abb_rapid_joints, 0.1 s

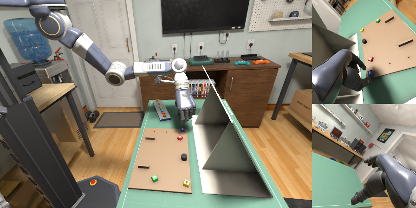R joints 59 96 -135 128 -23 -74 127, 485 -236 250, 64 -5 -77, 76 -5 64, 96, tips 15 -12 123, 21 106 124, 4 106 125, -13 107 122, -28 104 102. L joints 36 44 -25 50 53 -82 -78, 570 310 58, 0 0 -100, -52 85 0, 11, tips 15 -28 124, 15 -65 125, 6 -44 75, -10 -40 66, -21 -39 59. Torso joints 690. Base. Camera 734 -234 471, -40 77 -49, 90 43 -7
T_ROB_R: MoveAbsJ [59.4,96.1,-135.4,128.0,-23.0,-73.9,126.9], vmax, fine, tool0;
T_ROB_R: g_MoveTo 96.0;
T_ROB_R: Set_thumb [15.0,-12.1,123.0];
T_ROB_R: Set_index [21.1,105.7,124.2];
T_ROB_R: Set_middle [4.0,106.4,125.3];
T_ROB_R: Set_ring [-12.5,106.7,121.6];
T_ROB_R: Set_little [-28.1,104.4,102.2];
T_ROB_L: MoveAbsJ [36.2,44.1,-25.5,50.0,53.4,-82.1,-77.6], vmax, fine, tool0;
T_ROB_L: g_MoveTo 11.4;
T_ROB_L: Set_thumb [14.8,-28.1,123.9];
T_ROB_L: Set_index [15.3,-65.4,125.1];
T_ROB_L: Set_middle [6.3,-43.7,74.5];
T_ROB_L: Set_ring [-9.7,-40.1,65.8];
T_ROB_L: Set_little [-21.4,-38.7,59.3];
Set_torso [690.1];
Set_base [0.0,0.0,0.0];

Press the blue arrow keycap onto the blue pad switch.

T_ROB_R: MoveAbsJ [59.5,96.1,-135.5,128.1,-23.0,-74.1,126.8], vmax, fine, tool0;
T_ROB_R: Set_thumb [14.9,-12.0,123.1];
T_ROB_R: Set_index [21.1,105.6,124.3];
T_ROB_R: Set_middle [3.9,106.3,125.3];
T_ROB_R: Set_ring [-12.6,106.7,121.6];
T_ROB_L: MoveAbsJ [33.7,47.5,-25.7,43.5,55.4,-82.7,-83.5], vmax, fine, tool0;
T_ROB_L: g_MoveTo 11.5;
T_ROB_L: Set_thumb [14.8,-28.0,123.9];
T_ROB_L: Set_index [15.1,-65.7,125.1];
T_ROB_L: Set_middle [6.2,-43.6,74.0];
T_ROB_L: Set_ring [-9.7,-40.1,66.0];
T_ROB_L: Set_little [-21.0,-39.5,59.9];
Set_base [0.0,-0.1,0.0];
